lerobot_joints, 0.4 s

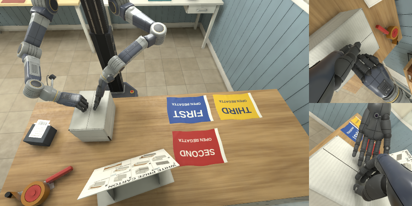R joints 13 65 -59 43 96 -73 -74, 594 -7 1010, 0 19 -98, 0 98 19, 9, tips 15 36 124, 21 59 125, 4 60 125, -13 60 121, -28 62 109. L joints 44 77 -97 86 103 -34 116, 581 28 1101, 19 -98 -7, -39 -15 91, 29, tips 56 -104 74, 27 -143 97, 3 -152 105, -17 -143 100, -40 -124 84. Torso joints 696. Base. Camera 1060 350 1745, -54 6 -84, 6 100 3
{"right_j1.pos": 13.3, "right_j2.pos": 64.6, "right_j3.pos": -58.9, "right_j4.pos": 43.1, "right_j5.pos": 96.4, "right_j6.pos": -73.5, "right_j7.pos": -74.2, "right_grip.pos": 9, "right_thumb_x.pos": 15.2, "right_thumb_y.pos": 35.7, "right_thumb_z.pos": 123.9, "right_index_x.pos": 21.1, "right_index_y.pos": 59.2, "right_index_z.pos": 125.4, "right_middle_x.pos": 4.1, "right_middle_y.pos": 59.6, "right_middle_z.pos": 125.1, "right_ring_x.pos": -12.9, "right_ring_y.pos": 59.7, "right_ring_z.pos": 121.4, "right_little_x.pos": -27.5, "right_little_y.pos": 62.3, "right_little_z.pos": 109.1, "left_j1.pos": 44.1, "left_j2.pos": 76.8, "left_j3.pos": -96.7, "left_j4.pos": 85.6, "left_j5.pos": 102.5, "left_j6.pos": -33.6, "left_j7.pos": 116.4, "left_grip.pos": 30, "left_thumb_x.pos": 55.6, "left_thumb_y.pos": -103.7, "left_thumb_z.pos": 73.8, "left_index_x.pos": 26.5, "left_index_y.pos": -143.4, "left_index_z.pos": 97.2, "left_middle_x.pos": 3.2, "left_middle_y.pos": -151.7, "left_middle_z.pos": 104.5, "left_ring_x.pos": -17.2, "left_ring_y.pos": -143.1, "left_ring_z.pos": 100.1, "left_little_x.pos": -40.1, "left_little_y.pos": -124.2, "left_little_z.pos": 83.9, "t1.pos": 695.7, "forward.pos": 0.0, "left.pos": 0.0, "turn_left.pos": 0.0}

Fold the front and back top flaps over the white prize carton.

{"right_j1.pos": 13.3, "right_j2.pos": 64.3, "right_j3.pos": -58.9, "right_j4.pos": 42.4, "right_j5.pos": 96.3, "right_j6.pos": -73.6, "right_j7.pos": -74.8, "right_grip.pos": 26, "right_thumb_x.pos": 14.3, "right_thumb_y.pos": 20.5, "right_thumb_z.pos": 126.7, "right_index_x.pos": 21.0, "right_index_y.pos": 59.3, "right_index_z.pos": 125.9, "right_middle_x.pos": 4.1, "right_middle_y.pos": 59.8, "right_middle_z.pos": 125.2, "right_ring_x.pos": -13.0, "right_ring_y.pos": 59.8, "right_ring_z.pos": 121.4, "right_little_x.pos": -27.6, "right_little_y.pos": 62.2, "right_little_z.pos": 109.1, "left_j1.pos": 44.1, "left_j2.pos": 76.8, "left_j3.pos": -96.6, "left_j4.pos": 85.2, "left_j5.pos": 102.9, "left_j6.pos": -34.3, "left_j7.pos": 116.4, "left_grip.pos": 31, "left_thumb_x.pos": 55.6, "left_thumb_y.pos": -103.7, "left_thumb_z.pos": 73.7, "left_index_x.pos": 26.5, "left_index_y.pos": -143.0, "left_index_z.pos": 97.1, "left_middle_x.pos": 1.1, "left_middle_y.pos": -156.5, "left_middle_z.pos": 97.7, "left_ring_x.pos": -18.1, "left_ring_y.pos": -145.1, "left_ring_z.pos": 97.2, "left_little_x.pos": -40.3, "left_little_y.pos": -123.8, "left_little_z.pos": 83.9, "t1.pos": 695.2, "forward.pos": 0.1, "left.pos": 0.0, "turn_left.pos": 0.0}
